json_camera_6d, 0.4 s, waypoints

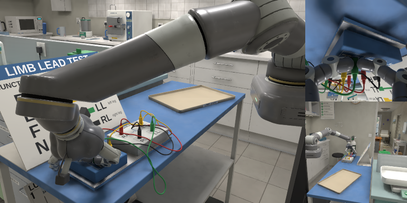R -150 150 645, 8 56 82, -98 -10 17, 4, tips 0 -16 158, 30 95 176, 0 11 161, -30 95 176. Base. Camera 409, 1 -94 -33
{"arm": {"position": [-0.150, 0.150, 0.645], "rotation": [-0.175, 0.822, -0.542, -0.981, -0.100, 0.166], "gripper": 0.004, "thumb": [0.000, -0.016, 0.158], "index": [0.030, 0.095, 0.176], "middle": [0.000, 0.011, 0.161], "ring": [-0.030, 0.095, 0.176]}, "base": [0.000, 0.000, 0.000]}

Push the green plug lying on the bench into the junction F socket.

{"arm": {"position": [-0.149, 0.156, 0.646], "rotation": [-0.175, 0.821, -0.543, -0.981, -0.099, 0.166], "gripper": 0.000, "thumb": [0.000, -0.002, 0.149], "index": [0.030, 0.095, 0.176], "middle": [0.000, -0.012, 0.146], "ring": [-0.030, 0.095, 0.176]}, "base": [0.000, 0.000, 0.000]}
